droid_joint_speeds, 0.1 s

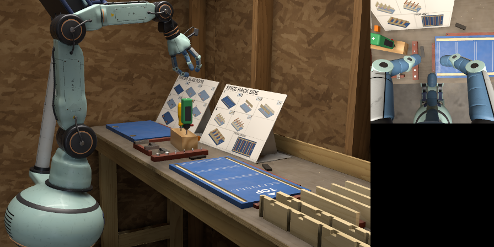R joints 0 -19 94 0 64 120, 415 -4 369, 51 -1 -86, -44 -86 -25, 36, tips 0 -30 145, 21 12 144, -21 12 144. Torso joints 162. Base. Camera -520 -1726 548, 46 87 -19, 88 -47 0

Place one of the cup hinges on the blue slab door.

[0.01, 0.00, 0.00, 0.01, 0.00, -0.01, 1.00, 0.000, 0.123, -0.060, -0.139, -0.073, -0.095, 0.140, -0.073, -0.095, 0.000, 0.004, 0.079, 0.00]
